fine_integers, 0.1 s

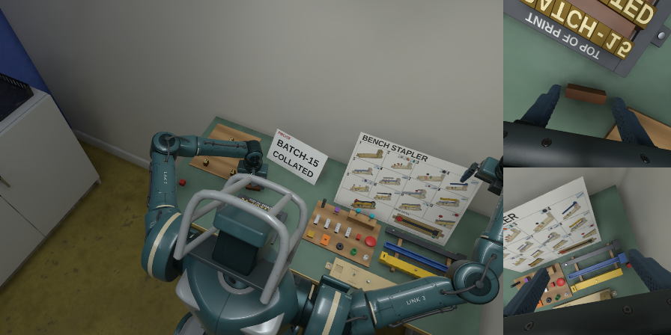R 530 -517 384, 29 -5 -96, -20 -98 -1, 110. L 487 166 42, 0 -1 -100, -22 98 0, 72. Base. Camera -215 -130 1203, 54 23 -81, 40 -91 1
53044,-51701,38386,30677,-3110,4570,11000,48668,16639,4219,3440,-31205,82,7190,0,0,0

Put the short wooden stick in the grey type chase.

53063,-51728,38358,30676,-3108,4569,11000,48800,16587,3719,3576,-31190,82,7190,4,3,1
